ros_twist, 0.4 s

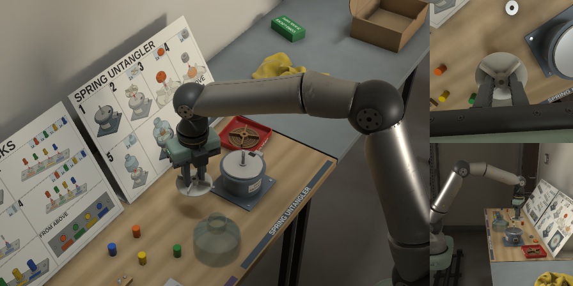R 560 61 113, 0 0 -100, -48 -88 0, 24. Camera -45 836 1125, 42 -60 -68, -82 -58 0

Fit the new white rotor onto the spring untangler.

twist: {linear: {x: -0.053, y: -0.161, z: 0.091}, angular: {x: -0.01, y: -0.01, z: -0.39}}
gripper: {position: 0.000}
